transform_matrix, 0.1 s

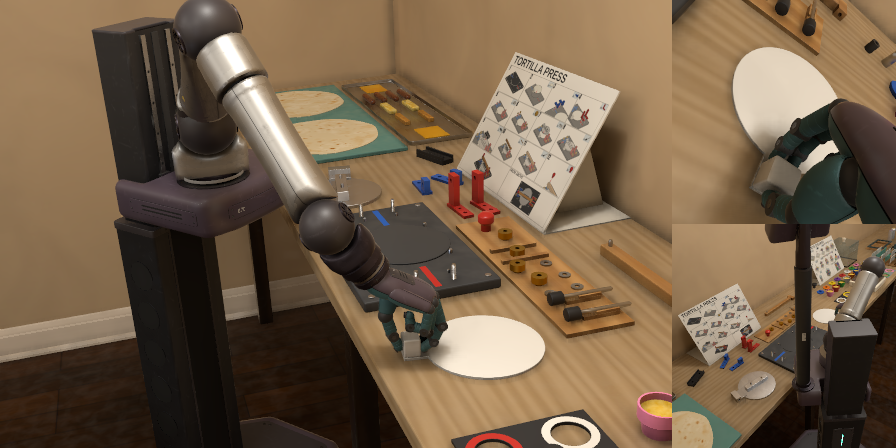R 588 -149 24, 0 1 -100, 74 67 1, 21, tips 15 27 124, 23 62 126, 6 63 125, -10 40 60, -21 40 54. Base. Camera 1176 -1078 682, -56 73 -39, 81 59 -7
matrix: -0.667 0.745 0.003 0.588 0.745 0.667 0.006 -0.149 0.003 0.007 -1.000 0.024; gripper: 0.021; thumb: 0.015 0.027 0.124; index: 0.023 0.062 0.126; middle: 0.006 0.063 0.125; ring: -0.010 0.040 0.060; little: -0.021 0.040 0.054
base: 0.000 0.000 0.000

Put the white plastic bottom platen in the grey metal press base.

matrix: -0.667 0.745 0.003 0.588 0.745 0.667 0.006 -0.148 0.002 0.006 -1.000 0.029; gripper: 0.006; thumb: 0.017 0.049 0.117; index: 0.022 0.051 0.122; middle: 0.005 0.052 0.121; ring: -0.010 0.041 0.057; little: -0.021 0.041 0.052
